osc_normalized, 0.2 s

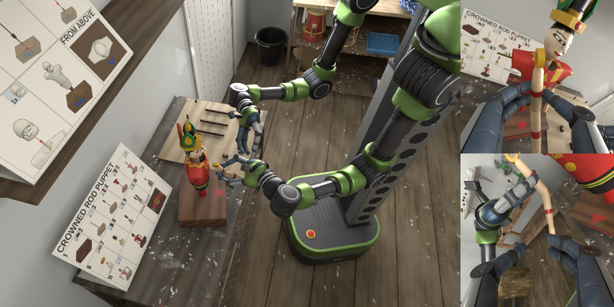R 487 85 1012, 15 90 -42, 52 -43 -74, 31, tips 0 -25 145, 12 23 146, -12 24 147. L 590 174 1036, 83 -47 -31, -37 -87 32, 12, tips 0 14 145, 12 -15 147, -12 -15 147. Base. Camera 618 745 1877, -6 -60 -80, -99 14 -4

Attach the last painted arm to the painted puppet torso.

[0.000, 0.000, 0.000, 0.000, 0.000, 0.000, 0.50, 0.000, 0.000, 0.000, 0.000, 0.000, 0.000, 0.000, 0.000, 0.000, 0.164, 0.137, -0.073, 0.107, -0.184, 0.045, 0.99, 0.000, 0.000, 0.000, 0.000, 0.000, 0.000, 0.000, 0.000, 0.000, 0.000, 0.000, 0.000]
